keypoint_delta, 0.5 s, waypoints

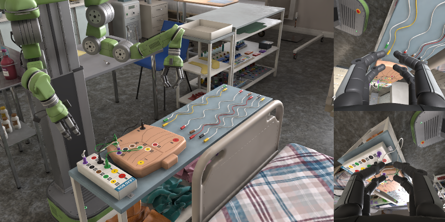R -392 685 1105, 32 94 12, -38 0 93, 17, tips 18 -16 146, 18 17 147, -18 17 147, -18 -17 147. L 0 685 1524, -11 94 -32, 95 1 -31, 17, tips 18 16 147, 18 -16 146, -18 -17 147, -18 17 147. Base. Camera 855, -2 48 88, 100 3 0

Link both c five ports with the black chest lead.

R500500500501500496497500504t500500500i500500500m500500500r500500500 L501500500495500502504500499t500500500i500500500m500501500r500500500 B553621501
